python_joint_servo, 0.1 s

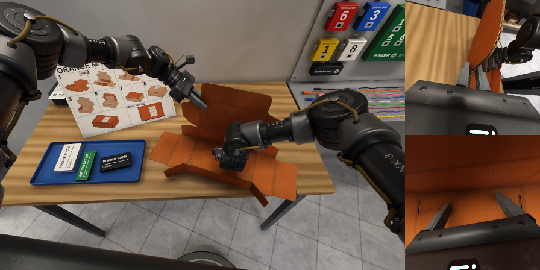R joints 76 2 -121 87 -56 -50 -4, 559 -49 18, 61 -2 -79, -3 -100 0, 104. L joints 96 21 -130 70 -5 47 -100, 620 66 218, -14 -76 -64, -99 9 11, 15. Torso joints 857. Base. Head 7 53. Camera 120 9 696, 61 7 -79, 12 -99 0
right.servo_j([1.324, 0.029, -2.115, 1.522, -0.971, -0.876, -0.063])
right.gripper.move(0.104)
left.servo_j([1.681, 0.361, -2.273, 1.222, -0.091, 0.829, -1.745])
left.gripper.move(0.015)
torso.move(0.857)
base.move(0.000, 0.000, 0.000)
head.move(0.122, 0.918)

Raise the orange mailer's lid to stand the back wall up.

right.servo_j([1.315, 0.030, -2.136, 1.492, -0.912, -0.851, -0.115])
left.servo_j([1.668, 0.342, -2.243, 1.199, -0.133, 0.832, -1.887])
